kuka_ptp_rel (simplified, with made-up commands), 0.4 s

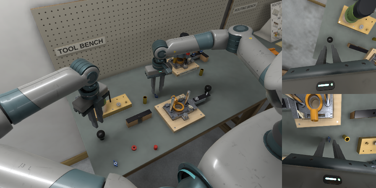R joints 91 28 -99 96 -90 82 -101, 625 -121 54, 0 0 -100, 21 98 -1, 32. L joints 104 50 -101 122 97 -86 -83, 509 247 147, 0 1 -100, 45 -89 -1, 20. Torso joints 699. Base. Camera 38 309 761, 61 -34 -71, -49 -87 0

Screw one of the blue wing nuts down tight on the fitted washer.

R: PTP_REL {A1 -0.68, A2 -0.27, A3 -2.32, A4 -0.37, A5 -1.00, A6 -2.75, A7 -4.43}
L: PTP_REL {A1 0.74, A2 -0.01, A3 0.40, A4 -0.20, A5 0.93, A6 -0.61, A7 -0.19}
SET_torso({t1 -8.2})
